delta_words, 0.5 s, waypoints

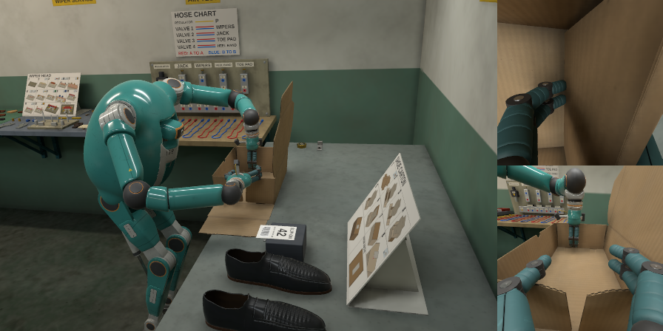R -48 610 1466, 20 8 98, 98 -9 -19, 82, tips 0 -50 146, 12 49 147, -12 49 147. L -13 704 1768, 2 99 12, 20 -12 97, 28, tips 0 18 144, 12 -26 146, -12 -27 146. Base. Camera 735, -2 37 93, 100 6 0

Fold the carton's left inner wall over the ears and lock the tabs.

R right 0 tipright 1 open 1t500500499i500500500m500500500 L up 4 tipnear 6 tipleft 1 close 20t500485495i500512497m500514497 B501500500
